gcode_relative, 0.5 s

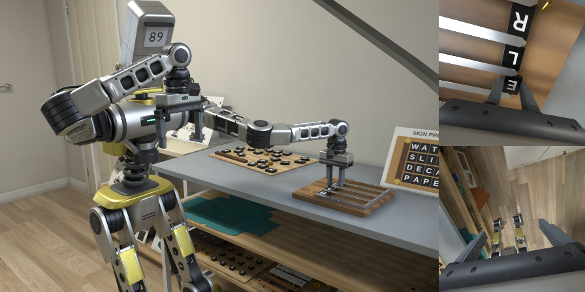R 385 -120 307, 0 0 -100, 0 -100 0, 110. L 493 503 35, 0 0 -100, -100 1 0, 33. Base. Camera 1125 -717 519, -69 68 -24, 71 70 -4

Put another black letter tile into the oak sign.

T2 G91 G1 X9.4 Y-0.1 Z0.0 A0.0 B0.0 C0.0 S25.0
